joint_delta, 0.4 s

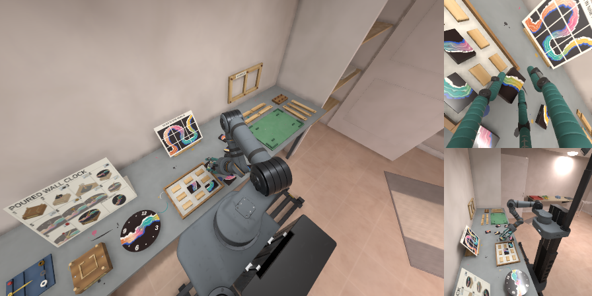R joints 83 -65 85 135 13 -103 106, 459 -180 99, 75 10 -66, 65 8 75, 60. Torso joints 976. Base. Head -41 52. Camera -3 119 954, 47 -41 -78, -65 -76 0

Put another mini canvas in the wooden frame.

R512611461427158739310497 B500500500 E501500
